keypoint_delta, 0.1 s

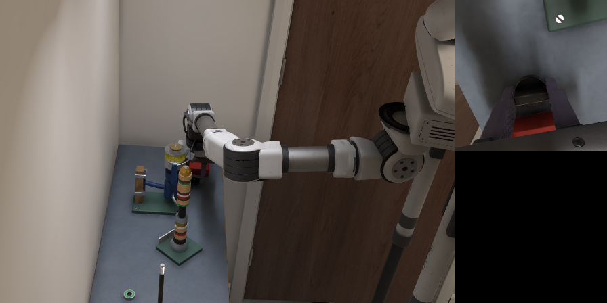R 19 1159 1537, 0 100 -1, -100 0 -3, 35. Camera 1189, 6 56 82, 99 -10 0

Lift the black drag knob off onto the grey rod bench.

R499510500465499500535499502
